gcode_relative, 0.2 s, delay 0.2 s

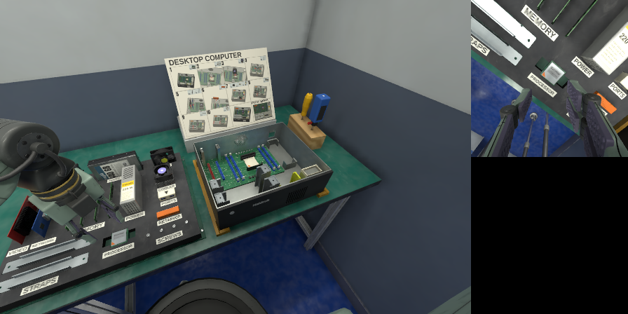R 533 188 97, 0 0 -100, 65 -76 0, 50. Base. Camera 233 -30 513, 67 -26 -69, -36 -93 0

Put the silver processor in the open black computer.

G91 G1 X2.5 Y0.0 Z-9.6 A0.0 B0.1 C-8.3 S50.0
